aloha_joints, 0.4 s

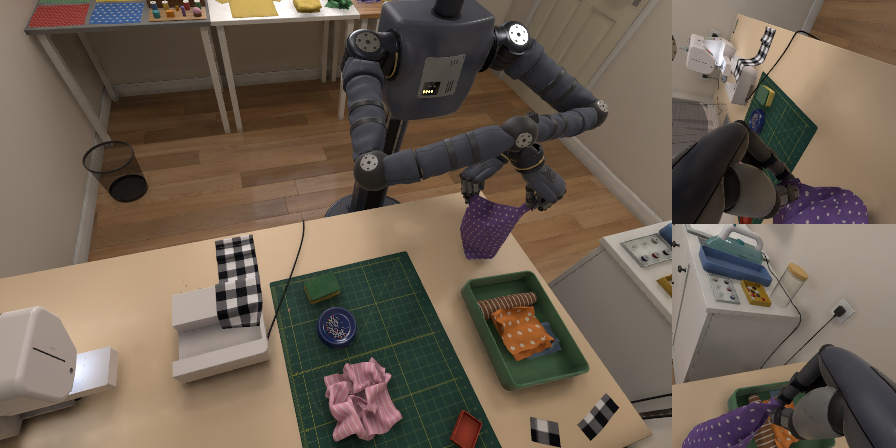R joints 70 14 -61 101 54 -76 32, 527 91 1078, 3 14 -99, 71 69 12, 0, tips 14 39 125, 17 52 126, 6 45 63, -10 43 56, -22 42 51. L joints 60 47 -78 133 55 -57 -21, 393 46 950, 43 0 -90, 14 99 6, 0, tips 14 -38 125, 16 -52 126, 7 -45 63, -10 -43 56, -22 -42 51. Torso joints 730. Base. Camera 874 -573 1677, -54 23 -81, 28 96 8
[1.052, 0.815, -1.366, 2.323, 0.965, -0.997, -0.370, 0.00, 0.014, -0.038, 0.125, 0.016, -0.052, 0.126, 0.007, -0.045, 0.063, -0.010, -0.043, 0.056, -0.022, -0.042, 0.051, 1.219, 0.252, -1.066, 1.757, 0.939, -1.324, 0.563, 0.00, 0.014, 0.039, 0.125, 0.017, 0.052, 0.126, 0.006, 0.045, 0.063, -0.010, 0.043, 0.056, -0.022, 0.042, 0.051, 0.730, 0.000, 0.000, 0.000]

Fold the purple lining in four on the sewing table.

[1.112, 0.902, -1.305, 2.364, 1.235, -1.038, -0.364, 0.00, 0.017, -0.065, 0.114, 0.022, -0.027, 0.114, 0.007, -0.045, 0.064, -0.010, -0.043, 0.056, -0.021, -0.041, 0.051, 1.240, 0.211, -1.090, 1.666, 1.028, -1.283, 0.352, 0.00, 0.018, 0.067, 0.114, 0.021, 0.027, 0.114, 0.006, 0.044, 0.063, -0.011, 0.043, 0.056, -0.022, 0.042, 0.051, 0.730, 0.000, 0.000, 0.000]
